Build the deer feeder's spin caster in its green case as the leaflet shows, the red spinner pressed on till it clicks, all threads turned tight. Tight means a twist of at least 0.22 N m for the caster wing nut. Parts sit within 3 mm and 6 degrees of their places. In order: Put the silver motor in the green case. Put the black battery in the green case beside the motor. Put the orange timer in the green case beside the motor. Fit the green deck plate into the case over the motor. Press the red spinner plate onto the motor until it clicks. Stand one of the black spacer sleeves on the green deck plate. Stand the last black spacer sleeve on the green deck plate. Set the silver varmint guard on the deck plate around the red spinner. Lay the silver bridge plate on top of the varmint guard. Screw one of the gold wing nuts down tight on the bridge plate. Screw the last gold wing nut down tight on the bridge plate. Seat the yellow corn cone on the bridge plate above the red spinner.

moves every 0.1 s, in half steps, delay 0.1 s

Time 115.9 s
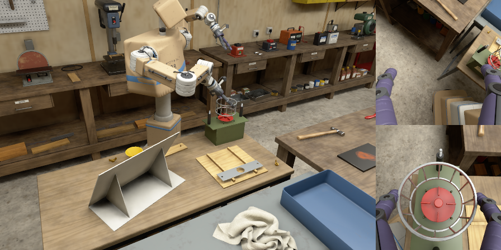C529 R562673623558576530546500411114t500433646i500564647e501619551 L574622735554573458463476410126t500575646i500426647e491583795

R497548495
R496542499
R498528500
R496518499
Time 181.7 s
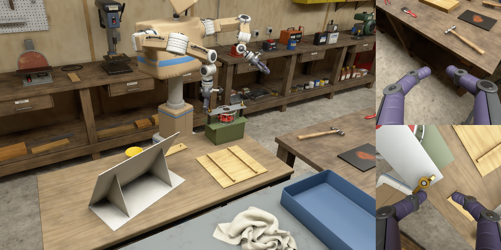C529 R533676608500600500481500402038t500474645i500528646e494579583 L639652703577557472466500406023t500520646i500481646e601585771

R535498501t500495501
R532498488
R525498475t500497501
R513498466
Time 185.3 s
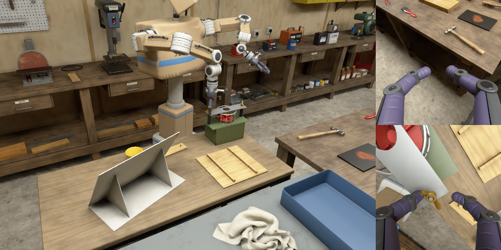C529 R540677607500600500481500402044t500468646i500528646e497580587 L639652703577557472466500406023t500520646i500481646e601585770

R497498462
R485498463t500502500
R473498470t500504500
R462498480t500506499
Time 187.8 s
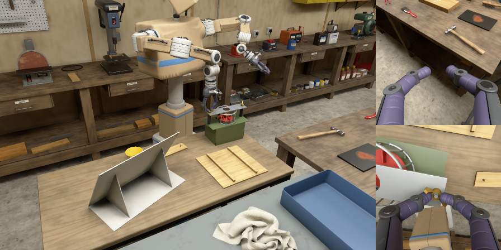C529 R537678611500600500407500463003t500488643i500508642e496584585 L639652703577557472466500406023t500520646i500481646e601585770

R501500502500628498500t500516493i500477487
R501500502500626500500t500510496i500483492e507504506
R502500500500630500500t500504498i500491496e506500508
R502500499500628500500t500501500i500496499e505496505
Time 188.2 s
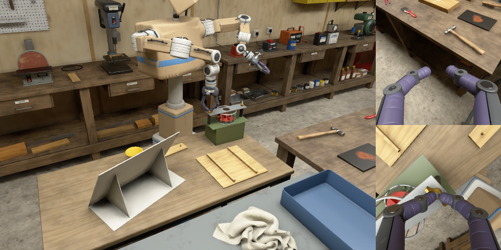C529 R537678611500600500413499549003t500489643i500509643e497584586 L639651703577557473466500406023t500520646i500481646e601585770

R500500498498628500500t500497501i500499500e503504503
R499500498498628500500t500496502i500502501e502500500
R499500498498628500500t500494502i500503501
R497500497500628498500t500493502i500504502e501504504
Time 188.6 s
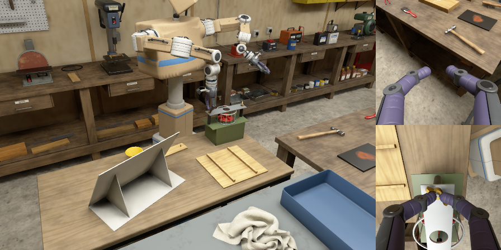C529 R538677611500600500483500599005t500489643i500510644e497585586 L639652703577557472466500406023t500520646i500481646e601585770

R497502497500630498500t500493502i500505502e500498500
R495502497500628500500e503498505
R495500497500630500500t500493503i500505502e504498507
R492500498500622500500t500493503
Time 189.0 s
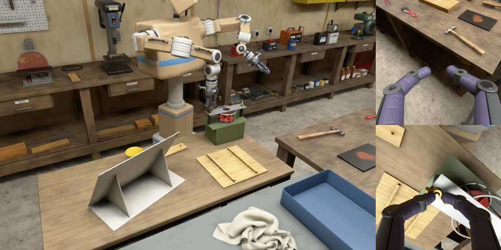C529 R538677611500600500566500576009t500487643i500513645e497584586 L639652703577557472466500406023t500520646i500481646e601585770

R490502498500582500500
R490502499t500496502i500502501
R490502499500510500500t500495502
hold
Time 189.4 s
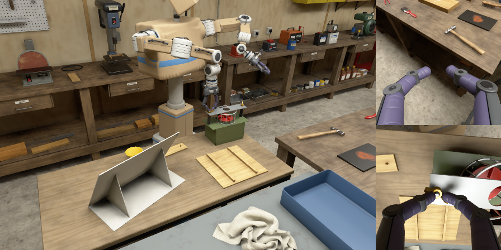C529 R538677611501600500587500549010t500488643i500514645e496585585 L639652703577557472466500406023t500520646i500481646e601585770

hold
R492502500500490502500i500502501e506496508
R492498500500476502500t500487503i500510502e506490508
R492480500501482502500t500473504i500524503e503482505
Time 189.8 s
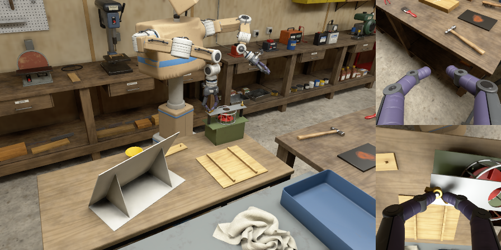C529 R538677611500600500583500556014t500486644i500517646e497584586 L639652703577557472466500406023t500520646i500481646e601585770

R490464498503502503500t500466502i500531501e496474499
R490470481509540504500t500476499i500525499e488476491
R487492464517572506500t500488499e475500475
R478506443521588505500i500506499
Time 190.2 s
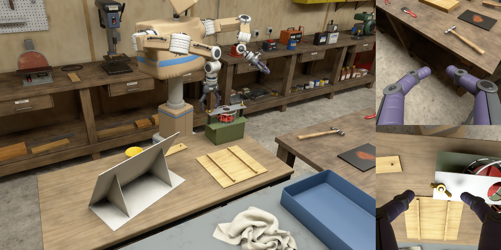C529 R536673607498600508596500528080t500451646i500548647e493580583 L639652703577557472466500406023t500520646i500481646e601585770

R466512429524592504500
R454514420525594500500
R444518420526592496500
R435520422522590493500
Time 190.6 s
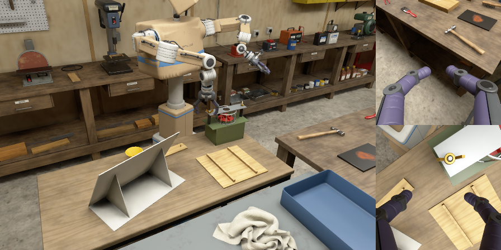C529 R529676593507597523596500471081t500451646i500548647e474588568 L639652702577557472466500406023t500520646i500481646e601585770

R427522423521592489500
R421524428520588487500
R412526434517586484500
R407526443513580481500
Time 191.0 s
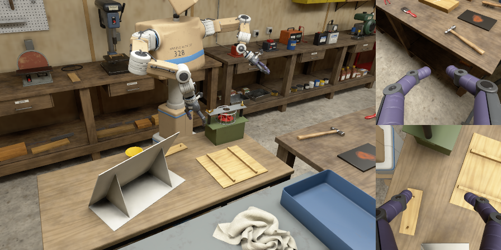C529 R515681578530592525560501420081t500451646i500548647e442597561 L638651703577557472466500406023t500520646i500481646e601585771

R405526451511576480500
R405528459507570479500
R405528467505566481500
R401528475503562480500
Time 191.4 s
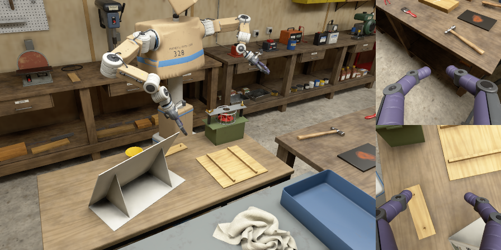C529 R496687569551585509514502401081t500451646i500549647e412599568 L638651702577557472466500406023t500520646i500481646e601585771

R397530482501562480500
R400530489497558481500
R396532494497556481500
R397532498494554482500
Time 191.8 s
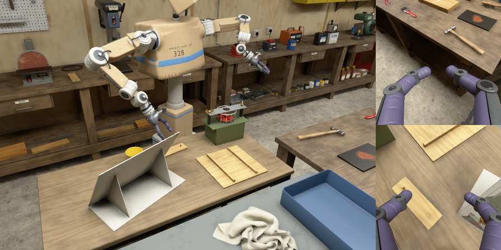C529 R475693565561578485472503404081t500451646i500549647e396596577 L638651702577557473466500406023t500520646i500481646e601585770

R396532502492552483500
R395534508489550485500
R393536514487548484500
R394538518487548486500e515592512
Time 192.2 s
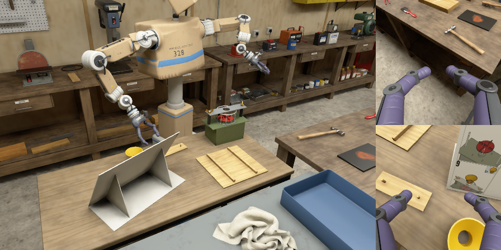C529 R451701566557569456438502422081t500451646i500549647e396602578 L638651702577557473466500406023t500520646i500481646e601585770

R399538524487546486500e507604531
R413538527486540488500e496602548
R429536527486536490500e481586565
R442534524487532493500e469568579
